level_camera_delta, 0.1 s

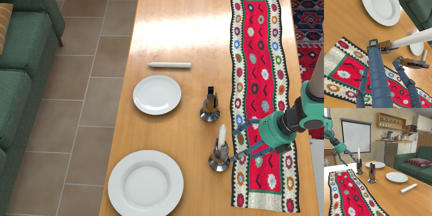R 171 1146 560, -56 82 4, -80 -56 20, 103. Camera 1828, -7 84 54, 100 8 0

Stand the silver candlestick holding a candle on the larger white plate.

R505527509508492499500
